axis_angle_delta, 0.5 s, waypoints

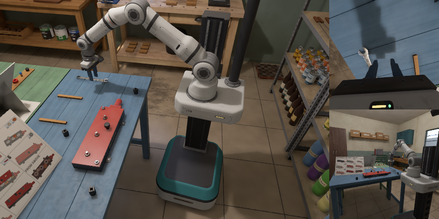R 47 -647 81, 0 1 -100, 100 -10 0, 36. Base. Camera 1042 67 898, -70 -19 -68, -27 96 1

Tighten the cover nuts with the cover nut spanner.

position: -7.0 -4.0 -2.2; rotation: 0.01 -0.01 1.00 10.2
base: 0.1 0.0 0.0
